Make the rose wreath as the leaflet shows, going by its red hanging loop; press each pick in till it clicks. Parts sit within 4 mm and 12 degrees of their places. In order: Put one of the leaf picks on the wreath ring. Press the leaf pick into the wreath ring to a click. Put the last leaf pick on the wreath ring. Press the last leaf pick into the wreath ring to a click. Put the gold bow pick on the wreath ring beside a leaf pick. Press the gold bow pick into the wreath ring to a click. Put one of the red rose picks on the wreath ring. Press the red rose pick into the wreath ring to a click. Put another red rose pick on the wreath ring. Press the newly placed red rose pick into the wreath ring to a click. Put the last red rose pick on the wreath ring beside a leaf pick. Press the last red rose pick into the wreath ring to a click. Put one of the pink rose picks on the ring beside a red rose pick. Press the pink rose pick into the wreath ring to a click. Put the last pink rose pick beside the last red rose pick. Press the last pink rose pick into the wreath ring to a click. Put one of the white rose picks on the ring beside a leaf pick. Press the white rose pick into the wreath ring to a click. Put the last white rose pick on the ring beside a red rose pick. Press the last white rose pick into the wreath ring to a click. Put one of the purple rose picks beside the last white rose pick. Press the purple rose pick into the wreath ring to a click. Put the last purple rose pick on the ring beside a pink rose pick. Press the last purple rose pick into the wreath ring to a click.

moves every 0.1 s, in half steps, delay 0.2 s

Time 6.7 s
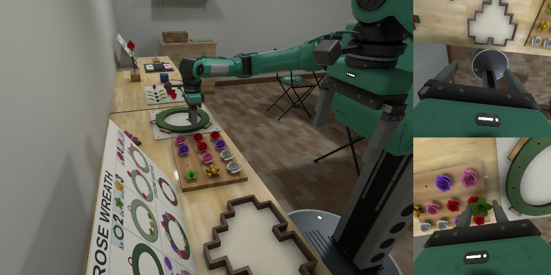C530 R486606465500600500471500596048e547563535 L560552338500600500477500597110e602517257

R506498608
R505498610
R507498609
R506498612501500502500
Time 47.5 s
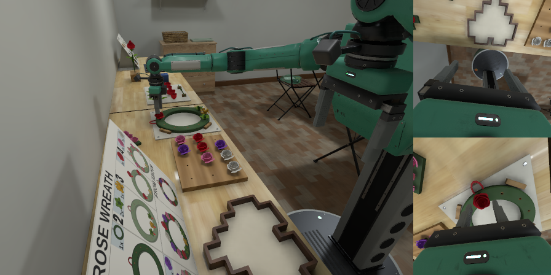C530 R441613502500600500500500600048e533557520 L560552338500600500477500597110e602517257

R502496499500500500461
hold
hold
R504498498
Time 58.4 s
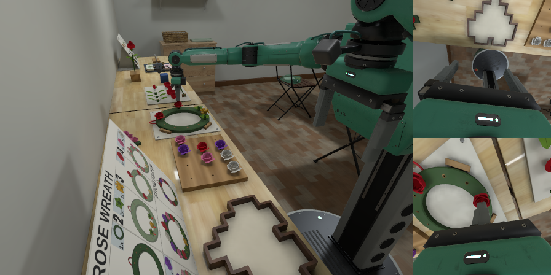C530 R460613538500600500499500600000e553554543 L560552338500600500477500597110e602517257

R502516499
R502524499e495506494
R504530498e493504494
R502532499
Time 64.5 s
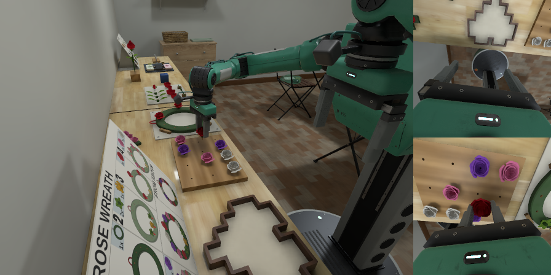C530 R496606444500600500443500582039e539561526 L560552338500600500477500597110e602517257

R490492606500498500500
R488496607
R490498606
R490498606
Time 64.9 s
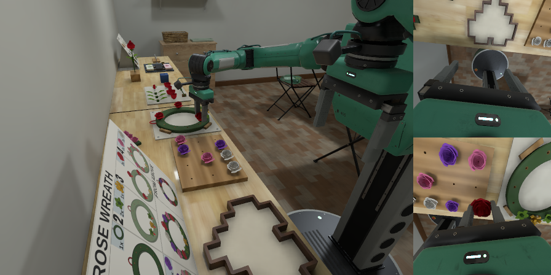C530 R493603467500600500442500582039e550555540 L560552338500600500477500597110e602517257

R490498602500498500500
R492498583
R495498562
R497498532
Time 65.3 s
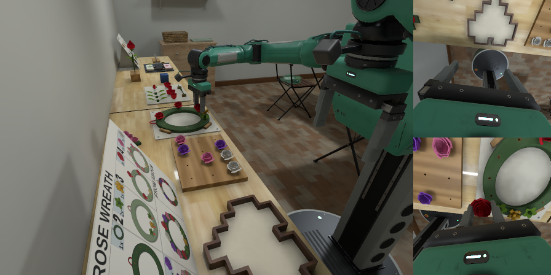C530 R491603486500600499442501581039e559552548 L560552338500600500477500597110e602517257

hold
hold
hold
hold
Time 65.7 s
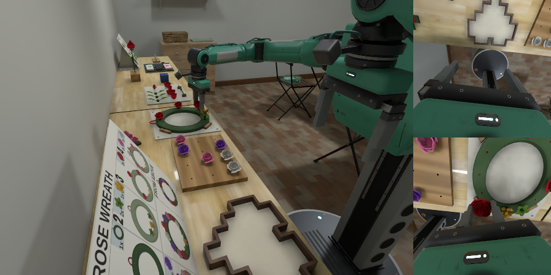C530 R490603492500600500441500581039e563550551 L560552338500600500477500597110e602517257

hold
R504496498
R503496497
hold
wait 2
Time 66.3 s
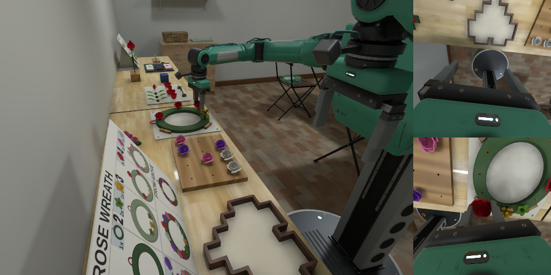C530 R490603492500600500441500581039e563550551 L560552338500600500477500597110e602517257

R502534499
R500568500
R501570502
R501552502e496508495
R502534499
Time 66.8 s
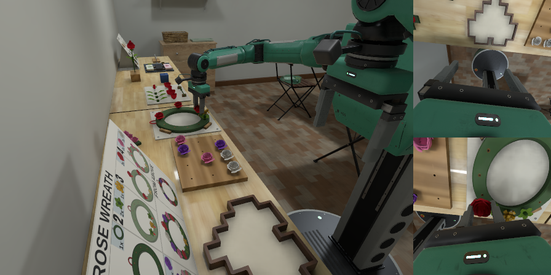C530 R490612492500600500441500581039e563553550 L560552338500600500477500597110e602517257

R504524498
R504520498
R502518499
R503512501
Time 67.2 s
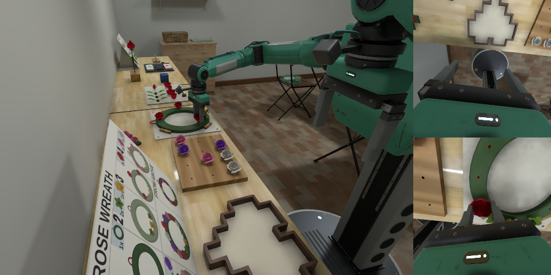C530 R490620492500600500441500581039e563554550 L560552338500600500477500597110e602517257

hold
hold
R500500500502498499510
R500500500502498499509
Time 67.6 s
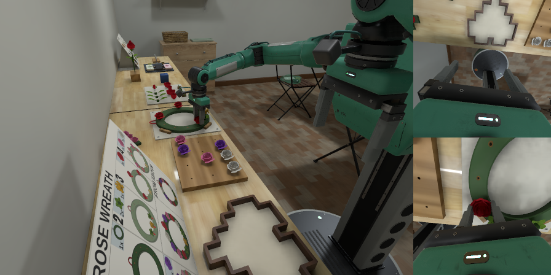C530 R490622492500600499441500581039e563554550 L560552338500600500477500597110e602517257

R502498499501500502500
R503496501
R503492501
R502466499
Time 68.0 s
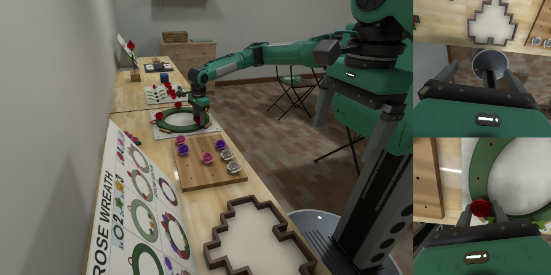C530 R490623492500600500441500581048e563554550 L560552338500600500477500597110e602517257

R501442497
R503452497
R503476497
R502492499
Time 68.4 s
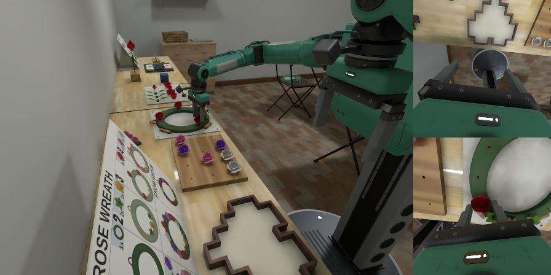C530 R490616492499600500441500581048e563553550 L560552338500600500477500597110e602517257

hold
R502498499500500500460
R502498499500500500460
R502498499500500500460
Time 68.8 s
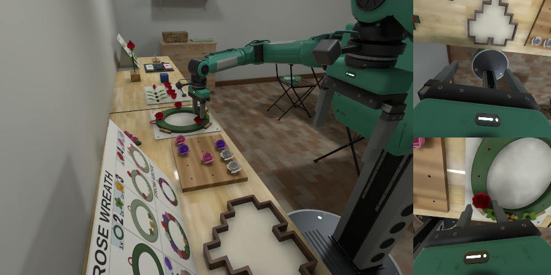C530 R490613492500600500441500581048e563552550 L560552338500600500477500597110e602517257

hold
hold
hold
R502500499
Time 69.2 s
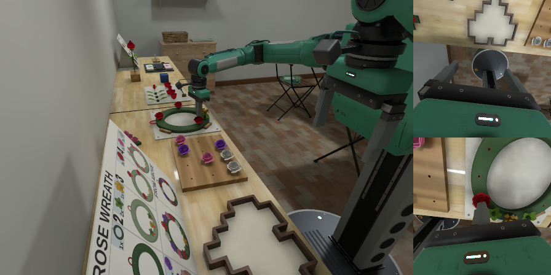C530 R490613492500600500441500581000e563552550 L560552338500600500477500597110e602517257

R502508499
R502516499
R502522499
R502532499
R503534501
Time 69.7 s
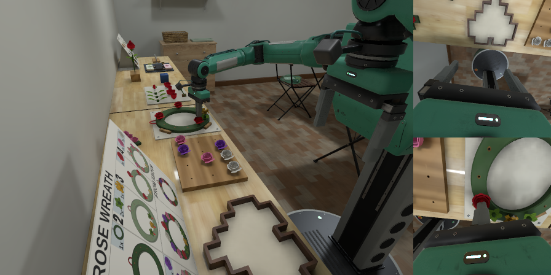C530 R490614492499600500441500581000e563552550 L561552338500600500477500597110e602517257

hold
hold
hold
R503508501
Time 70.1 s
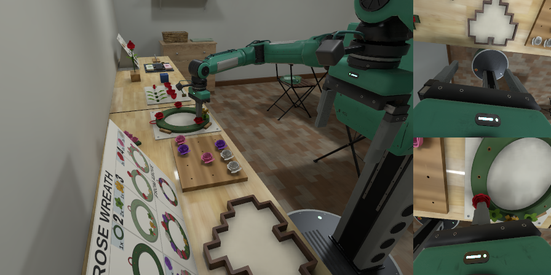C530 R490615491499600500441499581000e563553550 L561552337500600500477500597110e602517257

R500484496499500498540
R492462473499502498540
R486448445500502500540
R477466422501502502533
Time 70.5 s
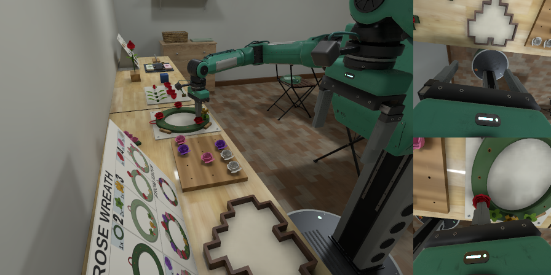C530 R489612489500600500442500581021e561553549 L560552338501600500477500597110e602517257

R469488409e433518441
R464502404
R464504404500502500500
R467506405
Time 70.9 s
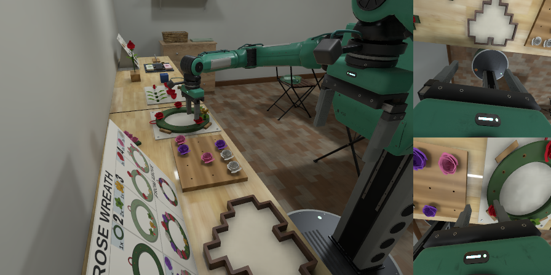C530 R482608471500600500442500582054e548557537 L560552338500600500477500597110e602517257

R469504409
R475502426
R485502448
R493502475498502501500
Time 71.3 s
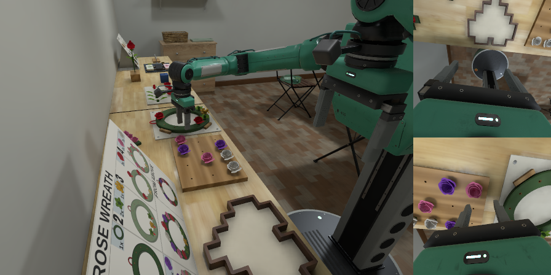C530 R475609452500600500443500582054e536561523 L560552338500600500477500597110e602517257

R498500492
hold
hold
hold
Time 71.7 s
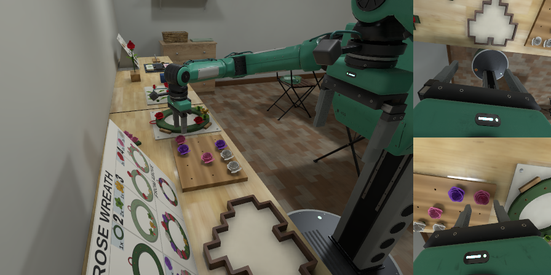C530 R474610449500600500444500583054e535562520 L560552338500600500477500597110e602517257

hold
hold
R501498502
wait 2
R503498501
hold
R503512501
R503538501
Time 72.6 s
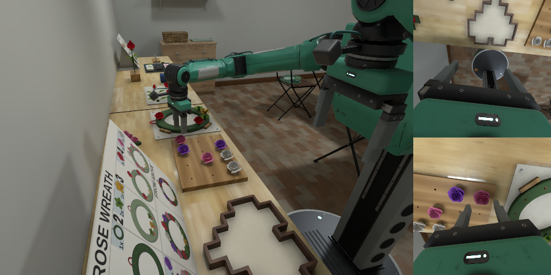C530 R474610449500600500444500583054e535562520 L560552338500600500477500597110e602517257

R503556501e502516495
R500556500
R500542500
R503528501
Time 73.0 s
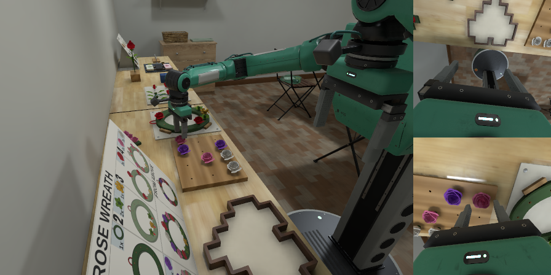C530 R474617449500600500444500583054e535564520 L560552338500600500477500597110e602517257

R502512499
R502504499
hold
R503498501500500500481
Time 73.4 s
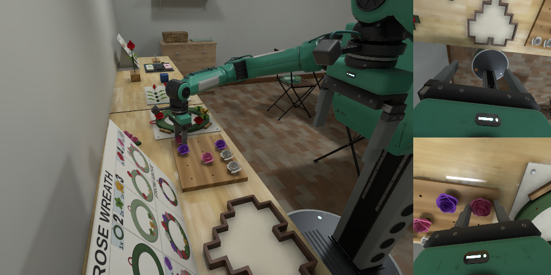C530 R474624449500600500444500583054e536566519 L560552338500600500477500597110e602517257

hold
hold
hold
hold
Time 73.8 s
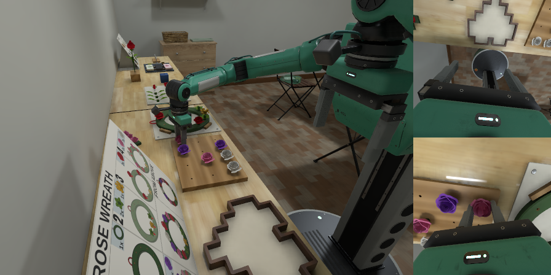C530 R474624449500600500444500583039e536566519 L560552338500600500477500597110e602517257

hold
R502470499
R501438502
R496414520
R489412543
R480430571
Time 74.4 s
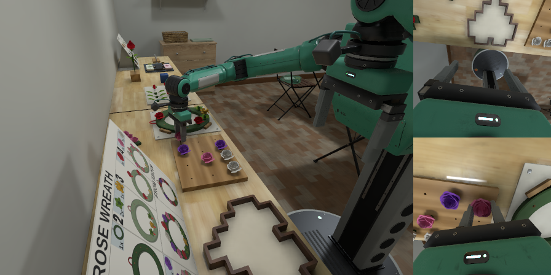C530 R474616450500600500444500583039e536562521 L560552338500600500477500597110e602517257

R472460592502498499500
R467482605e521476536
R466494608
R466496608
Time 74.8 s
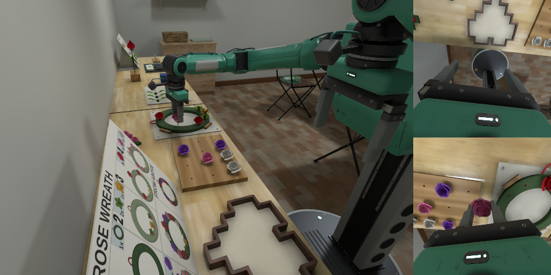C530 R468603466500600500443500582039e539556528 L560552338500600500477500597110e602517257

R466496608501498502500
R466498608
R466498608
R468498607
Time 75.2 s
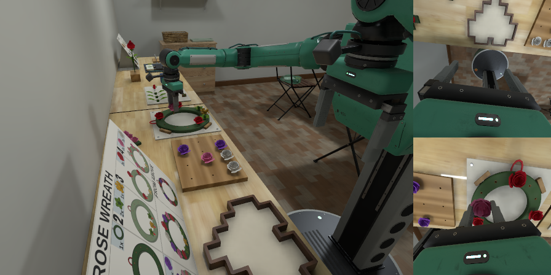C530 R461603490500600500442500582039e544554534 L560552338500600500477500597110e602517257

R468496607501498502500e499486503
R467496605
R467498601
R475498584
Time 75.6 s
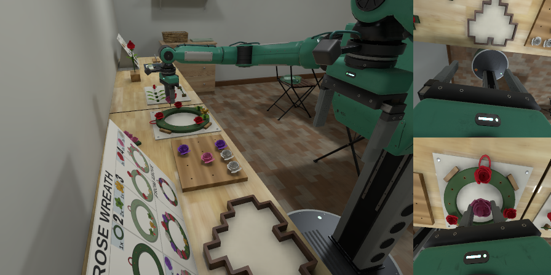C530 R453603513500600500441500581039e544552535 L560552338500600500477500597110e602517257

R482498561
R492496530
R499496507
hold
